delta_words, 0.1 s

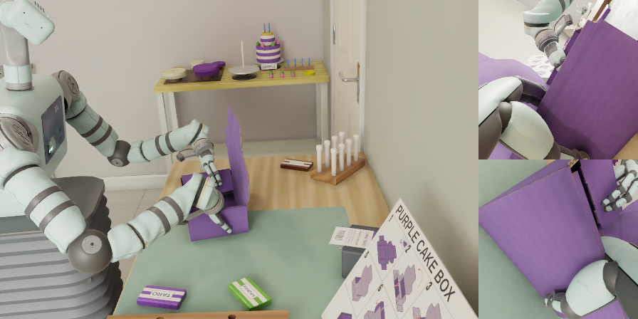R -87 717 1197, 38 93 1, -4 1 100, 3, tips 8 29 103, 15 44 103, 4 47 103. L -123 683 1405, 33 86 -39, -16 46 87, 56, tips 13 -5 104, 17 -75 105, 4 -74 106. Base. Camera 1533, -3 40 92, 100 8 0

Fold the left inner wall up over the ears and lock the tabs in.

R right 1 down 10 tipaway 0 close 3t508528486i501487493m500494497 L right 1 down 16 away 3 tipaway 1 ccw 3 tipright 5 close 12t500493500i500506500m500502499 B500500500
